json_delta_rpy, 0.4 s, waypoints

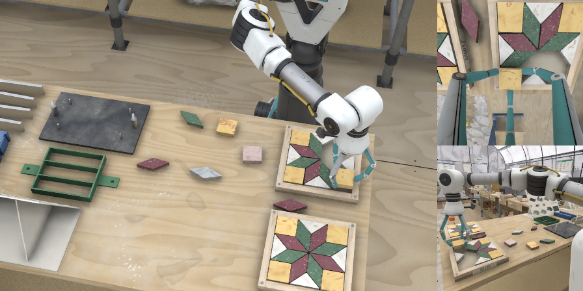R 582 242 59, 0 0 -100, -93 37 0, 57, tips 0 -35 199, 31 18 199, -29 17 199. Base. Camera 1601 257 1446, -57 -21 -79, -34 94 -1

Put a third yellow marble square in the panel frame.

{"arm": {"position": {"x": -0.2, "y": 1.2, "z": -6.9}, "rotation": {"roll": 0.0, "pitch": 0.0, "yaw": 0.2}, "grip": 0.24, "thumb": {"thumb_x": 0.0, "thumb_y": 8.2, "thumb_z": -1.4}, "index": {"index_x": -10.8, "index_y": -8.4, "index_z": -2.8}, "middle": {"middle_x": 6.9, "middle_y": -3.3, "middle_z": -1.7}}, "base": {"forward": 0.0, "left": 0.1, "turn_left": 0.0}}
